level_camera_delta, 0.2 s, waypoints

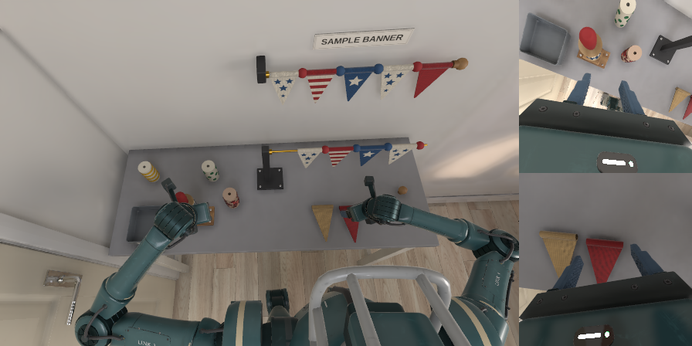R 282 937 289, -10 95 29, 95 0 33, 86. L -221 747 225, -7 94 35, 98 0 21, 52. Base. Camera 990, -5 91 42, 100 5 0

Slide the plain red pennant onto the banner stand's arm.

R497519506500500500500 L500500500 B500500500
